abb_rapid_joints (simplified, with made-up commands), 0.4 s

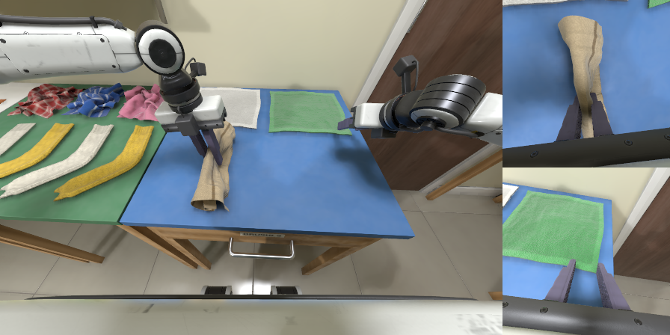R joints 80 67 -79 121 -131 70 62, 562 -296 852, 70 -3 -71, -4 -100 0, 41. L joints 107 35 -103 102 107 -76 61, 447 100 830, -1 -15 -99, -6 -99 15, 16. Torso joints 215. Base. Head 0 52. Camera 145 0 1177, 62 0 -78, 0 -100 0
T_ROB_R: MoveAbsJ [79.7,66.9,-78.7,121.2,-131.0,69.8,62.2], v10, fine, tool0;
T_ROB_R: g_MoveTo 41.1;
T_ROB_L: MoveAbsJ [107.2,34.6,-103.3,102.1,107.2,-76.2,60.8], v10, fine, tool0;
T_ROB_L: g_MoveTo 15.8;
Set_torso [214.7];
Set_base [0.0,0.0,0.0];
Set_head [0.1,51.6];

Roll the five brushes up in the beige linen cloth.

T_ROB_R: MoveAbsJ [79.7,66.7,-78.7,121.1,-131.0,69.8,62.2], v10, fine, tool0;
T_ROB_L: MoveAbsJ [107.3,34.3,-104.5,101.9,105.9,-77.9,60.9], v40, fine, tool0;
T_ROB_L: g_MoveTo 12.0;
Set_head [0.2,51.6];
